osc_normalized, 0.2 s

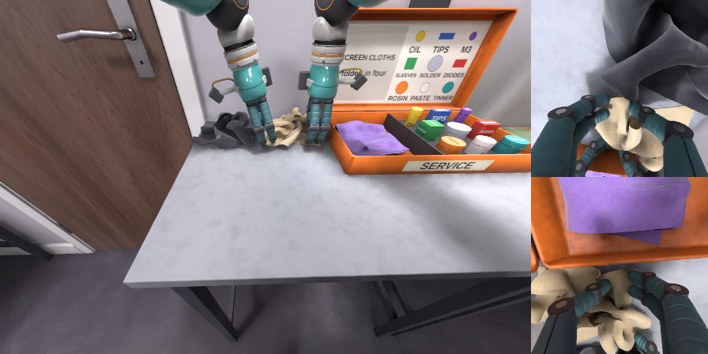R 580 -112 18, 1 0 -100, -100 0 -1, 21, tips 0 -20 145, 12 18 146, -12 19 146. L 573 0 20, 0 -27 -96, 99 16 -5, 26, tips 0 22 145, 12 -21 146, -12 -21 146. Base. Head 0 42. Camera 192 0 228, 74 0 -67, 0 -100 0

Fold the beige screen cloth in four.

[0.001, 0.000, -0.003, 0.000, 0.000, 0.000, 0.66, 0.000, 0.000, 0.000, 0.000, 0.000, 0.000, 0.000, 0.000, 0.000, -0.001, 0.001, -0.008, 0.000, 0.000, 0.000, 0.59, 0.000, 0.000, 0.000, 0.000, 0.000, 0.000, 0.000, 0.000, 0.000, 0.000, 0.000, 0.000, 0.000, 0.000]
